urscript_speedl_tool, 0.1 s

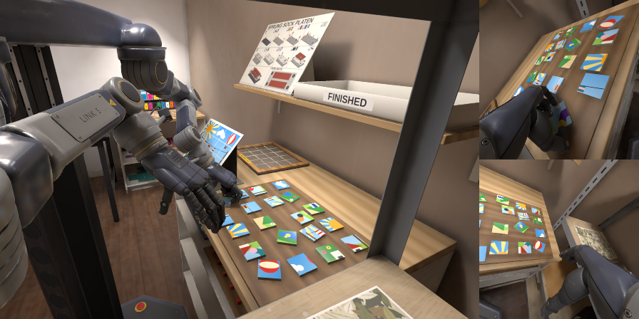R -91 283 401, 0 100 0, 97 0 -26, 96, tips 15 -12 123, 21 106 124, 4 106 125, -13 107 122, -28 104 102. L -47 447 697, 0 100 0, -99 0 15, 28, tips 16 -17 107, 16 -77 108, 6 -44 73, -10 -40 65, -21 -39 59. Base. Camera 458, 0 39 92, 100 -1 0

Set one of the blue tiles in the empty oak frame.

speedl(in_tool([0.000, 0.000, 0.000, 0.00, 0.00, 0.00]), a=5) # right
rq_move(0) # right
set_thumb([0.000, 0.000, 0.000]) # right
set_index([0.000, 0.000, 0.000]) # right
set_middle([0.000, 0.000, 0.000]) # right
set_ring([0.000, 0.000, 0.000]) # right
set_little([0.000, 0.000, 0.000]) # right
speedl(in_tool([-0.005, 0.006, -0.027, 0.00, 0.00, 0.00]), a=5) # left
rq_move(220) # left
set_thumb([0.008, -0.013, 0.001]) # left
set_index([0.000, 0.000, 0.000]) # left
set_middle([0.000, -0.001, -0.012]) # left
set_ring([0.000, 0.000, -0.011]) # left
set_little([0.001, 0.000, -0.014]) # left
set_base([0.000, 0.000, 0.00])
